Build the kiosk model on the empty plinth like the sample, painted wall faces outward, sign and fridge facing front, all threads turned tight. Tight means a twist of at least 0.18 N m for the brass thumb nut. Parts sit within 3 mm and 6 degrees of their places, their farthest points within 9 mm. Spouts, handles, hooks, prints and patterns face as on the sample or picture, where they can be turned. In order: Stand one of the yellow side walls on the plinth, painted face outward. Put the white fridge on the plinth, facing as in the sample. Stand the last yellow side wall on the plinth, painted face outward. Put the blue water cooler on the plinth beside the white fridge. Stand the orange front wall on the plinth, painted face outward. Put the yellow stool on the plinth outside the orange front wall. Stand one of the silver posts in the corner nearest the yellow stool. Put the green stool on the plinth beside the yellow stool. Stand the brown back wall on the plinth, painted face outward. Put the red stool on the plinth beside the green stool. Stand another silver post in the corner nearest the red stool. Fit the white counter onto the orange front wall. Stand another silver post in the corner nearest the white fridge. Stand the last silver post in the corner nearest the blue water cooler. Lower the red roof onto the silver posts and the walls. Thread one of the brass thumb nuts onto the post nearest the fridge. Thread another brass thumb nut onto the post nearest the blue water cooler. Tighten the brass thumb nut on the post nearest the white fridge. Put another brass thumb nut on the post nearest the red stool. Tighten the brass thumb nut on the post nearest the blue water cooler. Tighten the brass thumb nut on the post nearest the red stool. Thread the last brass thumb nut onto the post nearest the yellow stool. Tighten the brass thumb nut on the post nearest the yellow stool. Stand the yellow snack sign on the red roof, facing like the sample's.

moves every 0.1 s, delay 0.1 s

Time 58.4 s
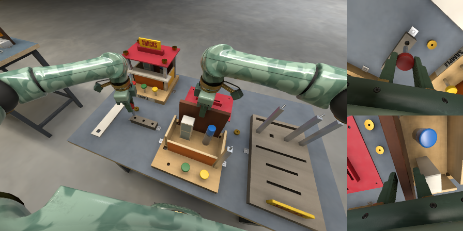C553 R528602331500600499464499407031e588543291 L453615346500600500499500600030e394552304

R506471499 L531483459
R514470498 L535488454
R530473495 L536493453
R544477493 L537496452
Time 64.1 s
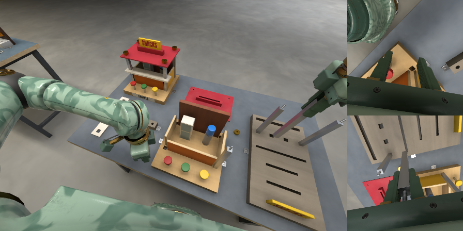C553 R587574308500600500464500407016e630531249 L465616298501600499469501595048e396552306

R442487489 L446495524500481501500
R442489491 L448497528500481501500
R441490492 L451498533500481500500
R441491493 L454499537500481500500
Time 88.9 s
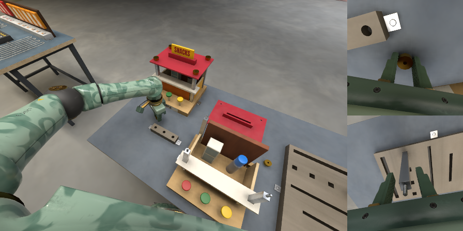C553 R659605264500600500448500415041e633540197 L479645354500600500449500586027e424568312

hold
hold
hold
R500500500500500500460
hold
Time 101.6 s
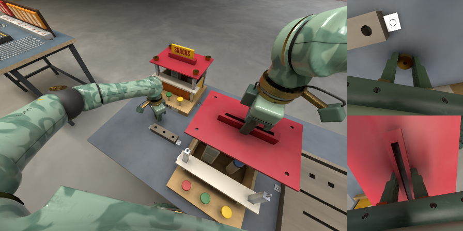C553 R544581291501600500448500415024e613517271 L479645354500600500449500586027e424568312

R492518488
R497510495
R499503499
hold
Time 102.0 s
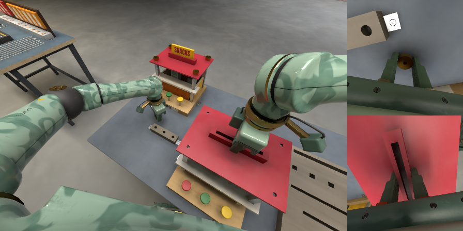C553 R542587288500600499448499415024e612520273 L479645354500600500449500586027e424568312

hold
R500499499
R500500499
R500501499
R500503499
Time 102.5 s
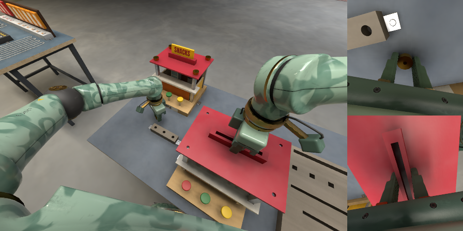C553 R542587288500600499448499415024e612520273 L479645354500600500449500586027e424568312

R500504500
R500504500
R500504499
R499504499
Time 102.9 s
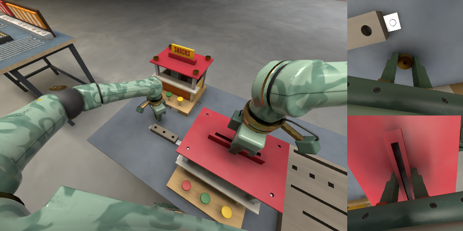C553 R542589288500600499448500415024e612522274 L479645354500600500449500586027e424568312

R499504499
R500504499
R500504500
R500504500
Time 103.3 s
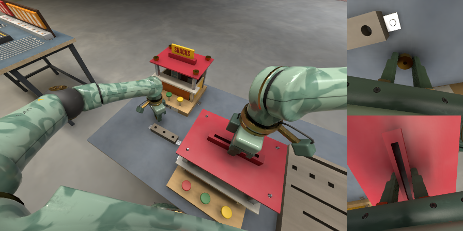C553 R542592288500600499448500415024e612524274 L479645354500600500449500586027e424568312

R500504499
hold
hold
R500499500
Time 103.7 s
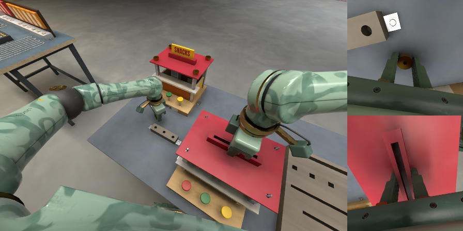C553 R542593288500600499448499415024e612524274 L479645354500600500449500586027e424568312

hold
hold
R500499499
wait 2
R500500500500500500517 L501488498500499500500
L504474496500496500500
R500499499 L510461492500490500500
R500497499 L517453487500485500500
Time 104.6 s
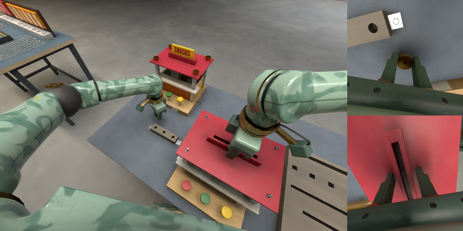C553 R542593288500600499448499415041e612524274 L481635352500600500443500582027e422563314

R500488499 L523450483499481500500
R501478499500499500500 L527451480499477500500
R506475502500494500500 L529453478499475500500
R513478505500487500500 L531454477499474500500
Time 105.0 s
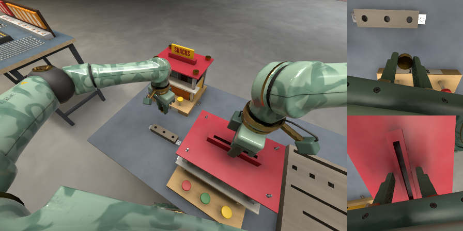C553 R543585288500600499451499413041e613519272 L492614344500600500419500559027e425551318

R526484511500476500500 L533455475499472500500
R536490515500465500503 L534458474499471500500
R542495517500459500500 L536460473500469501500
R544499518500456500500 L538461472500468500500
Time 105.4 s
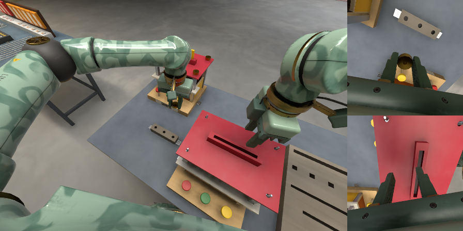C553 R555580294499600499489499401044e622524262 L505597334500600500403500524027e436535321

R545504519501455500500 L539465471499467500500
R544511519501456499500 L538471471499466500500
R541524518500460499500 L534484475500470500500
R536536516500464499500 L527497480500477499500
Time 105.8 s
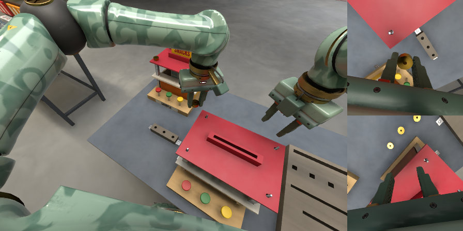C553 R574583302499600499553500415044e628535253 L521584322499600500403499474027e452520318

R527547512501473500500 L517508487500485499500
R518554507501482500500 L508513493500492499500
R508554503501490499500 L502510497
R502552501
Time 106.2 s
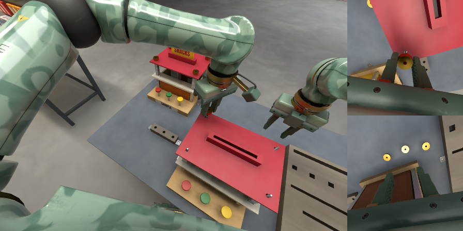C553 R585607307499600498580500440044e629548249 L528588317499600500410500455027e456521317

R500549501 L499500500500500500500
R499547500501500500500 L500499500
R498545499
R498542500
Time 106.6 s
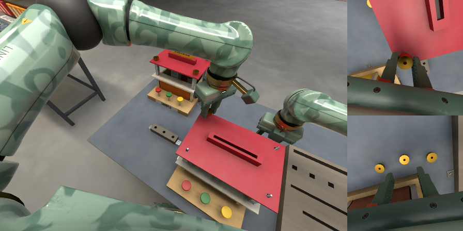C553 R585628307499600499581500441044e627558249 L528588317499600500411499455027e457521317

R498535500
R498526499
R499513499
hold
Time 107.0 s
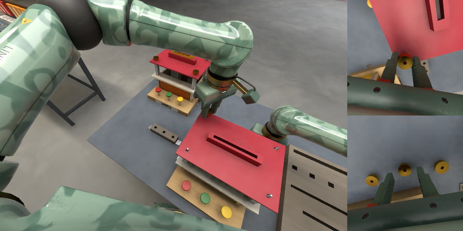C553 R585640307499600499581500441044e625563250 L528588317499600500410499455027e457521317

hold
R499500500
R500502500 L499501499
R500504500 L499502499
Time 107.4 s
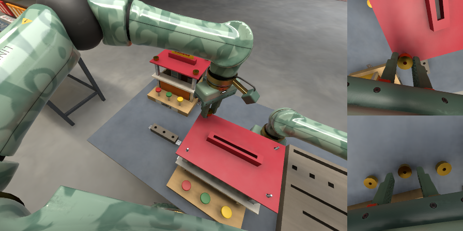C553 R585640307499600499581500441044e625563250 L528588317499600500410499455027e457521317

R499504500 L500504499
R499504500 L500505500
R500504500 L500505500
R500504499 L500504499
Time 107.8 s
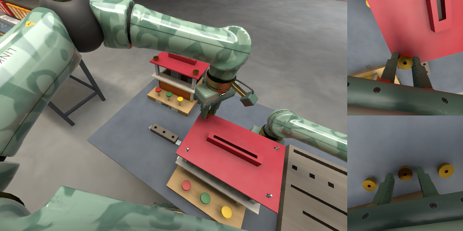C553 R585642307499600499581500441044e624564250 L528590317499600500410499456027e457522318

R500504499501500500500 L500504499
R500504500 L499504499
R500504500 L499503500
R499504500
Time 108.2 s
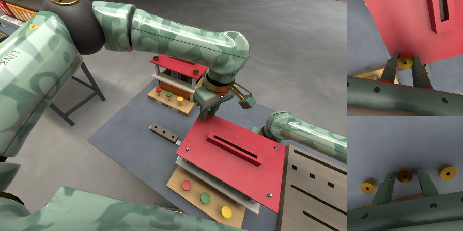C553 R585644307499600500581501441044e624565250 L528592317500600500410500456027e457523318

hold
L500500499
R500500499500500500460
R500500499500500500460
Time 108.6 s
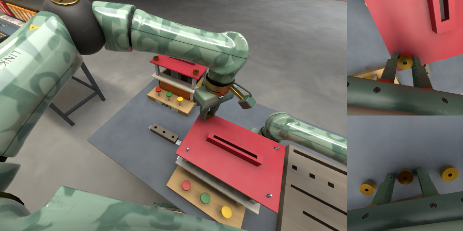C553 R585645307499600500581501441027e624566250 L528592317499600500410500455027e457523318

R500499500500500500462
R500499500
hold
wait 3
R500488500 L500500500500514500500
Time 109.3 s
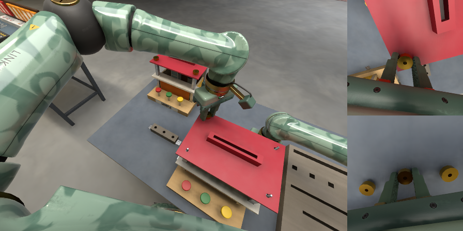C553 R585645307499600500581501441027e624566250 L528592317499600500410500456027e457523318

R500476500 L499500500500530500500
R500468500 L499501499500542500500
R499462499 L499501499500551500500
R500455499500499500500 L499501500500556500500e499522502
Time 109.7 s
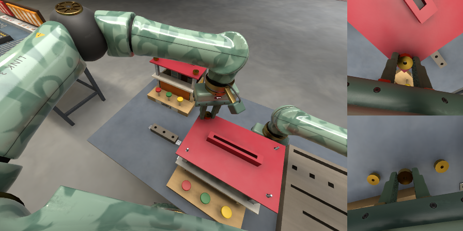C553 R585629307499600501581501441027e626560249 L528592317499600500403499525027e456529319

R500451499500497500500 L499501500500555500500
R499447498499495500500 L500501500500555500500
R498445497499491500500 L500501500500556500500e500523500
R497444495499485500500 L500501500500556500500
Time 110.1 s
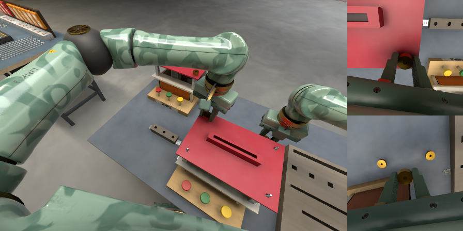C553 R584606306499600501587501451027e629550248 L528592317499600500455500589027e456538319

R495444493499479500500 L499501500500556500500
R494450490499472500500 L499501500500556500500e501522498
R492458488499465500500 L500501500500556500500
R491467487500460500500 L500501500500556500500
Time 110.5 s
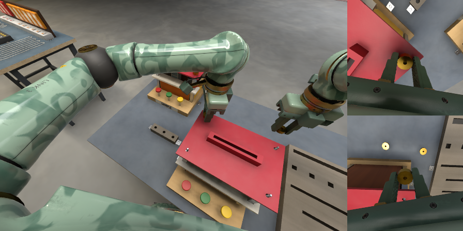C553 R582586302499600500600501495027e630541248 L528592317499600500537500593027e456547318

R491477486500459500500 L500501500500556500500e503521496
R491486486500458500500 L500501500500556500500
R492494486499458500500 L500501500500555500500
R492500486499459500500 L500501499500556500500
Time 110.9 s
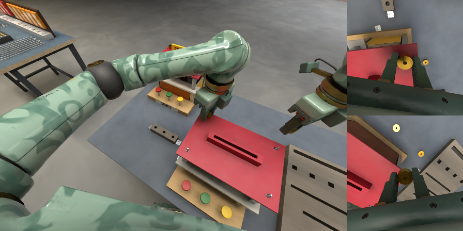C553 R578581295499600500583501555027e631540247 L528592318500600500594500534027e458554317

R491504486500459500500 L500501499500556500500
R491509486500460500500 L501501499500557500500e503508497
R493512487500464500500 L501501499500555500500e501502499
R494513491500473500500 L500501500500555500500e500501500
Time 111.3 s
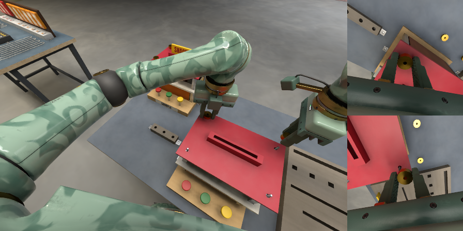C553 R575584290499600500544501590027e631545246 L528592317500600500592500461027e459558315

R496512494500483500500 L500501500500552500500e501502499
R498507497499491500500 L500501500500533500500
L500501499500511500500
hold
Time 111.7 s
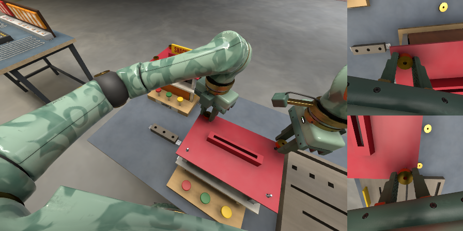C553 R574588289499600499528501596027e631548246 L528592317500600500562500422027e459559315

hold
R500500499
R500501499501500500500
R500502500
R500503500
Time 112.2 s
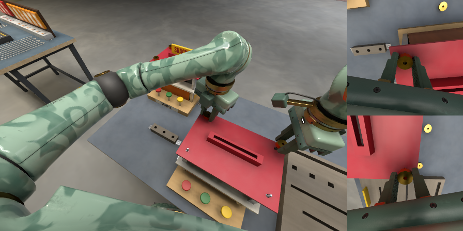C553 R574588289499600500528500596027e631548245 L528592317500600500562501421027e459558315

R500505500
R500505500
R500504499 L500501500500502500500
R500505499 L500501500500511500500e499498501
